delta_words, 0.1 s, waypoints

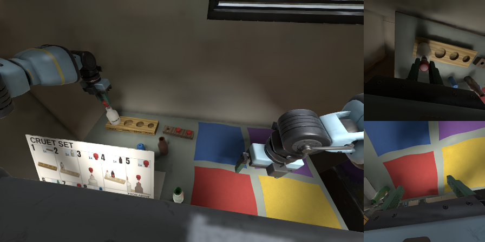R 240 423 165, 0 100 0, 99 0 -14, 110. L -384 432 519, 1 100 0, 99 -1 -15, 23. Base. Head 8 48. Camera 1406, 0 74 67, 100 0 0

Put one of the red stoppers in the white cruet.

R left 1 up 1 tipaway 0 L down 3 tipaway 0 close 23 B500500500 E498500
